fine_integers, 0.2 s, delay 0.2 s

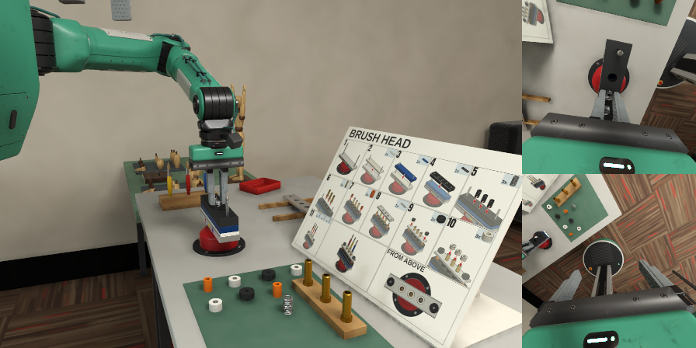R 396 -151 453, 0 0 -100, 0 -100 0, 110. L 444 285 111, 0 1 -100, -92 -38 0, 14. Base. Camera 574 -592 381, -4 97 -24, 100 4 -1
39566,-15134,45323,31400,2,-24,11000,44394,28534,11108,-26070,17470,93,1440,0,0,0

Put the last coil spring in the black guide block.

39619,-15185,45304,31406,1,-32,11000,44419,28373,11011,-26133,17513,25,2940,3,-17,0
